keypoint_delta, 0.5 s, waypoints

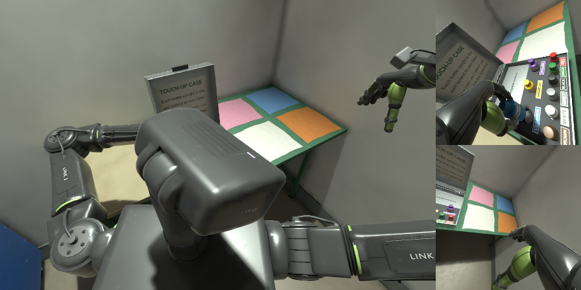R 397 300 441, 0 100 0, 1 0 100, 96, tips 15 -12 123, 21 106 124, 4 106 125, -13 107 122, -28 104 102. L -100 569 566, 0 100 3, -30 2 -95, 32, tips 15 -21 124, 23 -70 125, 6 -68 125, -10 -43 56, -22 -42 51. Base. Camera 1497, 0 68 73, 100 1 0

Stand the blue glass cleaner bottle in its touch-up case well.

R499500500501500500501499500 L500526500506500514497501486t502482496i499511497m500506498r500500500l500500500 B500500500
